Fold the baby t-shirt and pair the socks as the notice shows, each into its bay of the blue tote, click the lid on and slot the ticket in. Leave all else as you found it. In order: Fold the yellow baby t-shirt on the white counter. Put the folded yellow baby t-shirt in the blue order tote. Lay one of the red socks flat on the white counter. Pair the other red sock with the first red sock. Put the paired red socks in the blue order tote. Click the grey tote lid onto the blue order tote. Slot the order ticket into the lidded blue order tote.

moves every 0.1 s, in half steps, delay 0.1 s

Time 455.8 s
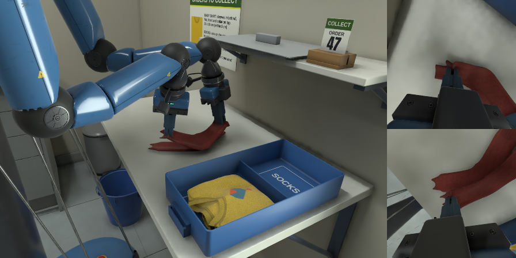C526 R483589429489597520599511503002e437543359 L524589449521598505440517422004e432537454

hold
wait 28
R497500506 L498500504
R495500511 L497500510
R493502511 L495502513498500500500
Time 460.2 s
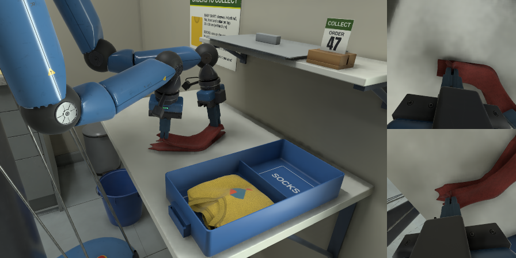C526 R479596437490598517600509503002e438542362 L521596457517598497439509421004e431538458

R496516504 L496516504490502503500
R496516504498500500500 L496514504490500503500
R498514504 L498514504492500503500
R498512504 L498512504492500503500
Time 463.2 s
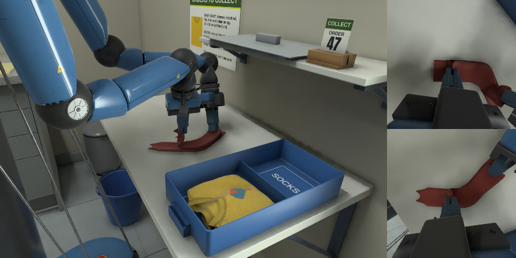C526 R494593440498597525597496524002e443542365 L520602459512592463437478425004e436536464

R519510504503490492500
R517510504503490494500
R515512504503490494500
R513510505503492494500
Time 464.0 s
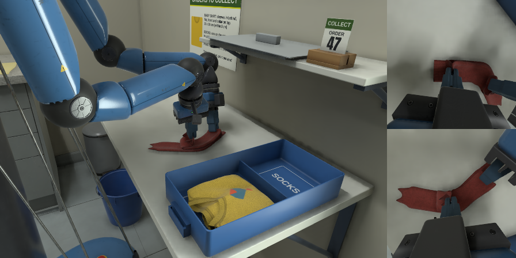C526 R501598442503596530592486536002e444541367 L520602459512592463437478425004e436536464

R504510502
R504510502500498498500
hold
hold
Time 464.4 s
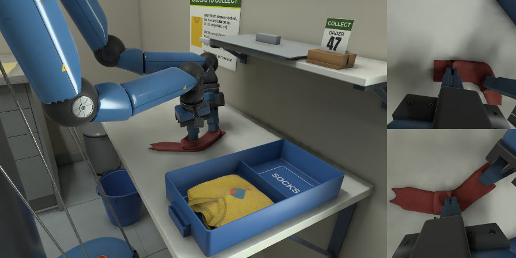C526 R502600443504595530591484537002e445541367 L520602459512592463437478425004e436536464

hold
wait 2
R502504502502498500500
R504510502
R504508502
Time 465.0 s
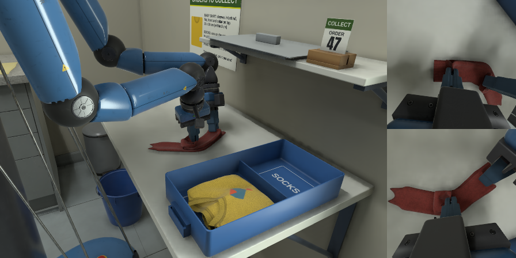C526 R502601443504595530591484538002e445541367 L520602459512592463437478425004e436536464

R502504502500500500514
R500502500500500500508
hold
hold
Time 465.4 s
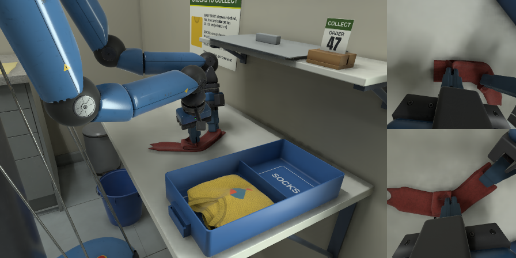C526 R503602443504595531591484538009e445541367 L520602459512592463437478425004e436536464

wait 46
R500500500500500500508
hold
hold
hold
hold
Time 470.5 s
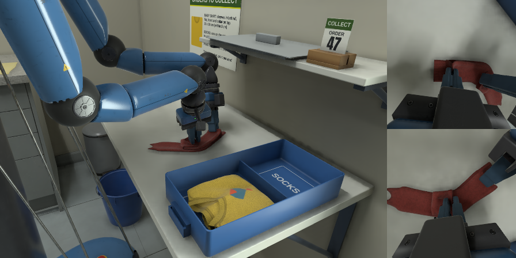C526 R503602443504595531591484538014e445541367 L520602459512592463437478425004e436536464

hold
R500498500500500500508
hold
R500498500
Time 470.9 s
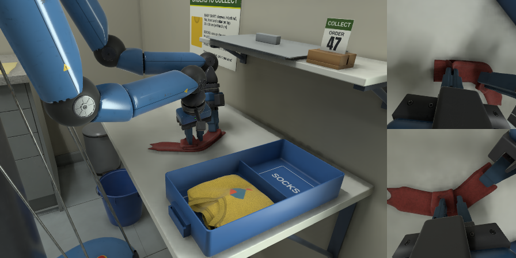C526 R503602443504595531591484538026e445541367 L520602459512592463437478425004e436536464

R500496500
R498492500
R498486500498500502500
R498480498498502502500
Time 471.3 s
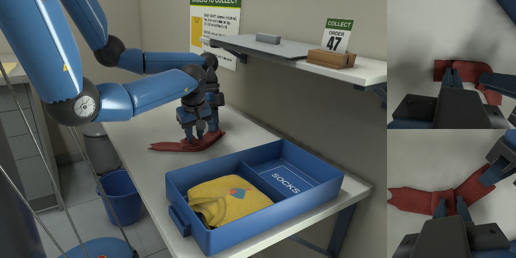C526 R503601443504595531591484538026e445541367 L520602459512592463437478425004e436536464

R496474498498502502500
R494472497496502502503
R494476497496504502500
R491482495496504502500
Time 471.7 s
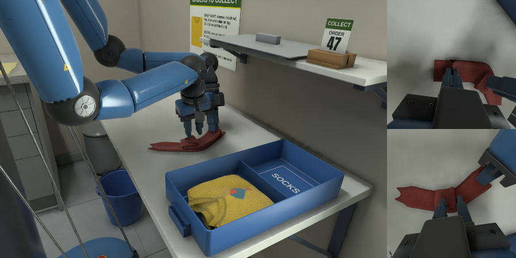C526 R502595442503596529592486537026e445541367 L520602459512592463437478425004e436536464

R487490495494506505500
R481498496493510505500
R475502497492512503500
R469502495490512503500
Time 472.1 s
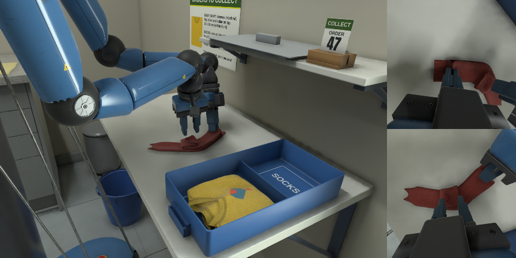C526 R499594442502597524594491532029e445541368 L520602459512592463437478425004e436536464

R463502494491512505500
R459502495491512505500
R459504497491512505500
R461502496491512505500
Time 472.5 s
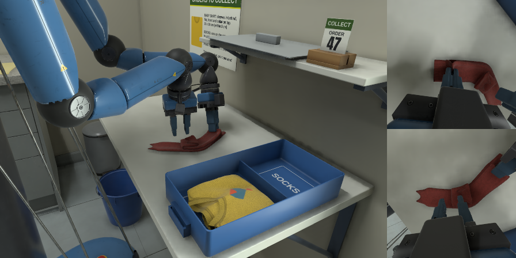C526 R490595441500599517597496523029e442541367 L520602459512592463437478425004e436536464

R463504496491512505500
R467504496492512503500
R471508495492512501500
R471510495492510501500
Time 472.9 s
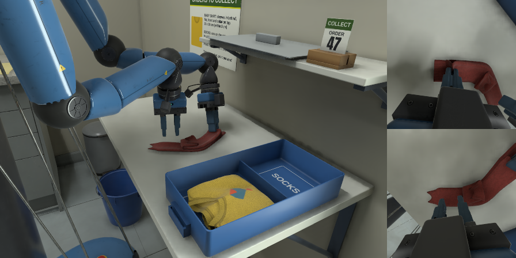C526 R483595440499599511599499514029e441542366 L520602459512592463437478425004e436536464

R473514495492508501500
R477516495492508501500
R481518496492510501500
R486518498494508499500
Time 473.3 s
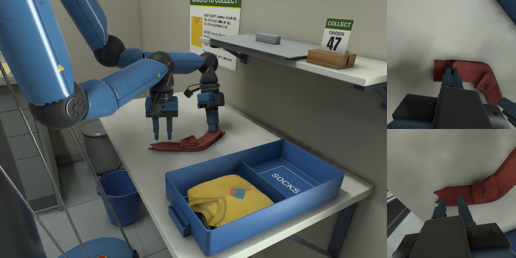C526 R477599439499600504600500507029e439542366 L520602459512592463437478425004e436536464

R490516499496506498500
R494514499
R496514500498502500500
R496514500
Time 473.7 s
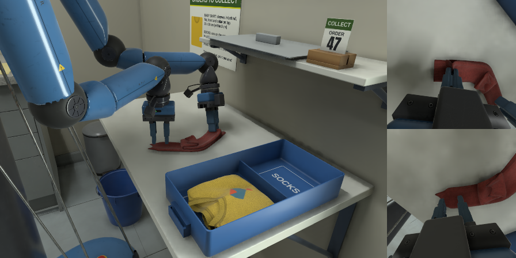C526 R475603438500600502600500503029e439542366 L520602459512592463437478425004e436536464

R498514500
R500514500498500500500
R500508500
R498502500500502500497
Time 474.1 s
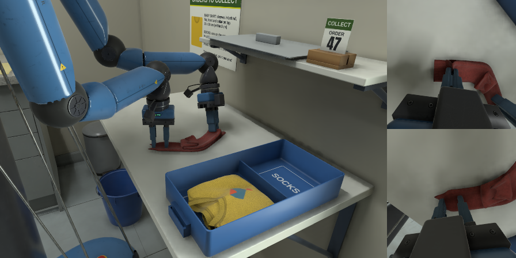C526 R475606439500600500600500502029e439542367 L520602459512592463437478425004e436536464

R498500498500502500496
R500498500500500500509
hold
R500500500
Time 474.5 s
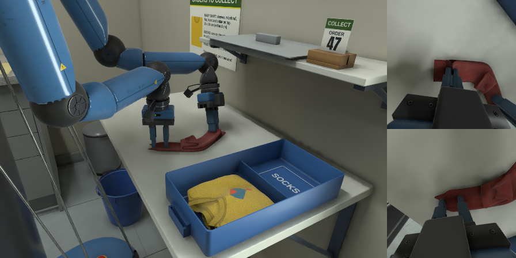C526 R475606439500600500600500502025e439542367 L520602459512592463437478425004e436536464

hold
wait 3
R500502500
R500504500
R500504500
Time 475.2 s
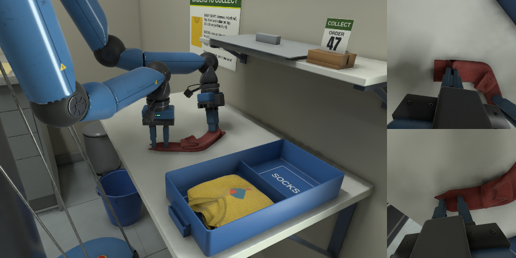C526 R475606439500600500600500502028e439542367 L520602459512592463437478425004e436536464

hold
R500502500
R500504500
hold
R500504500500500500496
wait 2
